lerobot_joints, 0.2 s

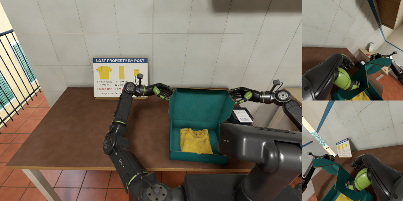R joints 73 55 -54 81 132 -55 22, 556 -182 1053, -21 91 -35, 97 25 6, 47, tips 15 16 124, 21 78 126, 4 78 125, -13 78 121, -28 80 109. L joints 73 35 -40 61 121 -74 16, 586 135 1054, -39 -85 -35, -90 44 -6, 48, tips 15 -16 125, 21 -78 125, 4 -79 125, -13 -79 122, -28 -81 109. Torso joints 294. Base. Camera -155 229 1572, 80 1 -60, 1 -100 -1
{"right_j1.pos": 73.4, "right_j2.pos": 55.1, "right_j3.pos": -54.2, "right_j4.pos": 81.1, "right_j5.pos": 131.8, "right_j6.pos": -55.1, "right_j7.pos": 21.6, "right_grip.pos": 49, "right_thumb_x.pos": 14.8, "right_thumb_y.pos": 15.8, "right_thumb_z.pos": 124.4, "right_index_x.pos": 20.9, "right_index_y.pos": 78.3, "right_index_z.pos": 125.6, "right_middle_x.pos": 3.7, "right_middle_y.pos": 78.0, "right_middle_z.pos": 125.4, "right_ring_x.pos": -12.7, "right_ring_y.pos": 78.5, "right_ring_z.pos": 121.5, "right_little_x.pos": -27.9, "right_little_y.pos": 80.5, "right_little_z.pos": 108.7, "left_j1.pos": 73.1, "left_j2.pos": 34.7, "left_j3.pos": -39.9, "left_j4.pos": 60.7, "left_j5.pos": 120.6, "left_j6.pos": -74.4, "left_j7.pos": 16.5, "left_grip.pos": 50, "left_thumb_x.pos": 15.0, "left_thumb_y.pos": -15.6, "left_thumb_z.pos": 124.5, "left_index_x.pos": 21.0, "left_index_y.pos": -78.0, "left_index_z.pos": 125.4, "left_middle_x.pos": 3.9, "left_middle_y.pos": -78.5, "left_middle_z.pos": 125.3, "left_ring_x.pos": -12.5, "left_ring_y.pos": -79.4, "left_ring_z.pos": 121.8, "left_little_x.pos": -27.6, "left_little_y.pos": -80.8, "left_little_z.pos": 109.3, "t1.pos": 294.1, "forward.pos": 0.0, "left.pos": 0.0, "turn_left.pos": 0.0}

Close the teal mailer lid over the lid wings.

{"right_j1.pos": 73.5, "right_j2.pos": 54.6, "right_j3.pos": -54.6, "right_j4.pos": 82.1, "right_j5.pos": 130.9, "right_j6.pos": -53.9, "right_j7.pos": 22.7, "right_grip.pos": 50, "right_thumb_x.pos": 15.1, "right_thumb_y.pos": 16.5, "right_thumb_z.pos": 124.0, "right_index_x.pos": 20.9, "right_index_y.pos": 78.5, "right_index_z.pos": 125.6, "right_middle_x.pos": 3.7, "right_middle_y.pos": 78.1, "right_middle_z.pos": 125.4, "right_ring_x.pos": -12.6, "right_ring_y.pos": 78.5, "right_ring_z.pos": 121.5, "right_little_x.pos": -28.0, "right_little_y.pos": 80.6, "right_little_z.pos": 108.7, "left_j1.pos": 72.7, "left_j2.pos": 34.4, "left_j3.pos": -40.1, "left_j4.pos": 62.4, "left_j5.pos": 120.1, "left_j6.pos": -73.2, "left_j7.pos": 17.6, "left_grip.pos": 50, "left_thumb_x.pos": 15.2, "left_thumb_y.pos": -15.4, "left_thumb_z.pos": 124.5, "left_index_x.pos": 21.0, "left_index_y.pos": -77.4, "left_index_z.pos": 125.4, "left_middle_x.pos": 3.9, "left_middle_y.pos": -78.2, "left_middle_z.pos": 125.3, "left_ring_x.pos": -12.6, "left_ring_y.pos": -78.3, "left_ring_z.pos": 121.7, "left_little_x.pos": -27.5, "left_little_y.pos": -81.1, "left_little_z.pos": 109.3, "t1.pos": 294.1, "forward.pos": 0.0, "left.pos": 0.0, "turn_left.pos": 0.0}
